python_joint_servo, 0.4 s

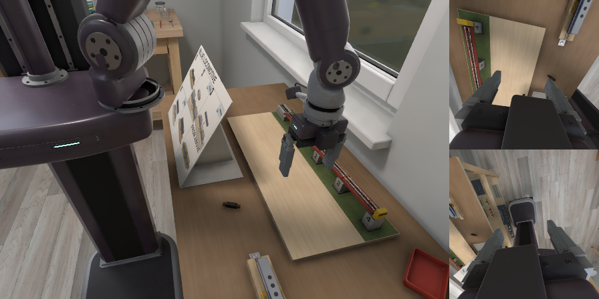R joints -23 1 10 114 0 55 23, 343 -67 384, 0 0 -100, 0 -100 0, 94. L joints 67 28 22 103 1 27 -67, 210 530 188, 0 -1 -100, 0 -100 1, 94. Torso joints 802. Base. Camera 575 257 576, -75 19 -64, 24 97 1
right.servo_j([-0.403, 0.011, 0.177, 1.991, 0.000, 0.964, 0.403])
right.gripper.move(0.094)
left.servo_j([1.161, 0.496, 0.392, 1.790, 0.013, 0.468, -1.170])
left.gripper.move(0.094)
torso.move(0.802)
base.move(0.000, 0.000, 0.000)

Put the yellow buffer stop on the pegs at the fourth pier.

finish()
